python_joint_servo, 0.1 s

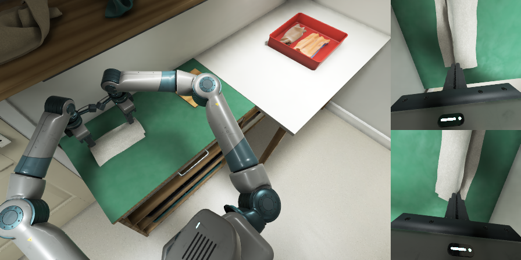R joints 110 21 -100 72 107 -92 -40, 710 -124 70, 2 0 -100, 100 1 2, 3. L joints 102 14 -86 66 97 -100 -37, 720 67 70, 2 0 -100, -100 0 -2, 3. Torso joints 458. Base. Camera 91 27 903, 39 -35 -85, -66 -75 0
right.servo_j([1.912, 0.362, -1.748, 1.261, 1.868, -1.604, -0.704])
right.gripper.move(0.003)
left.servo_j([1.783, 0.244, -1.507, 1.146, 1.693, -1.741, -0.648])
left.gripper.move(0.003)
torso.move(0.458)
base.move(0.000, 0.000, 0.000)

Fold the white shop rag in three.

right.servo_j([1.885, 0.335, -1.750, 1.183, 1.870, -1.619, -0.752])
right.gripper.move(0.005)
left.servo_j([1.765, 0.208, -1.512, 1.053, 1.690, -1.747, -0.706])
left.gripper.move(0.005)
